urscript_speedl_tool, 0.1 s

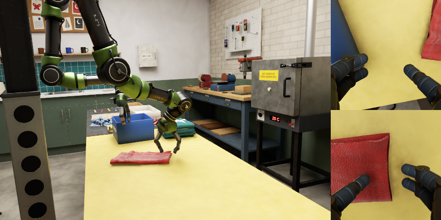R -2 379 1105, 1 100 2, 100 -1 -9, 46, tips 0 -32 145, 12 31 146, -12 31 146. L -226 276 1290, 10 100 3, -5 3 -100, 52, tips 0 35 146, 12 -34 147, -12 -34 146. Base. Camera 1227, -1 17 99, 100 4 0

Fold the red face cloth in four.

speedl(in_tool([-0.001, -0.018, 0.041, 0.14, -0.04, 0.07]), a=5) # right
rq_move(162) # right
set_thumb([0.000, 0.000, 0.000]) # right
set_index([0.000, 0.000, 0.000]) # right
set_middle([0.000, 0.000, 0.000]) # right
speedl(in_tool([0.000, 0.000, 0.000, 0.00, 0.00, 0.00]), a=5) # left
rq_move(149) # left
set_thumb([0.000, 0.000, 0.000]) # left
set_index([0.000, 0.000, 0.000]) # left
set_middle([0.000, 0.000, 0.000]) # left
set_base([0.000, 0.000, 0.00])
